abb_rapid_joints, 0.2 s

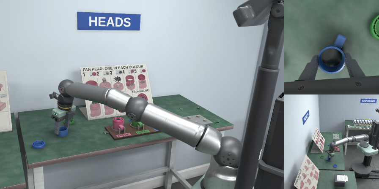R joints -19 70 -28 25 26 77 -1, 791 179 28, 19 3 -98, 16 -99 0, 55. Torso joints 381. Base. Camera -229 933 644, 56 -76 -32, -79 -61 6
MoveAbsJ [-19.3,70.1,-27.5,24.8,25.9,76.8,-1.0], vmax, fine, tool0;
g_MoveTo 54.7;
Set_torso [381.1];
Set_base [0.0,0.0,0.0];

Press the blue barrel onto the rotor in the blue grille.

MoveAbsJ [-18.2,69.0,-27.1,21.6,25.4,80.7,-2.0], vmax, fine, tool0;
g_MoveTo 50.0;
Set_base [-0.1,0.1,0.0];
